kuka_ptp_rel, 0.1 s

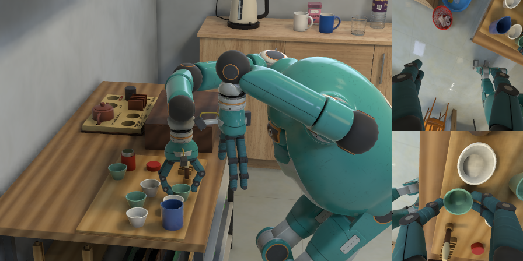R joints 128 14 -73 67 93 -93 84, 479 162 44, 0 0 -100, 100 -5 0, 50, tips 0 -34 145, 12 33 147, -12 33 146. L joints 154 108 -93 97 -71 115 -67, 424 454 243, 0 0 -100, 0 -100 0, 126, tips 0 75 145, 12 -74 147, -12 -74 147. Torso joints 316. Base. Camera 763 1675 876, -19 -90 -39, -98 21 0

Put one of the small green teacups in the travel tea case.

R: GRIP(32.1)
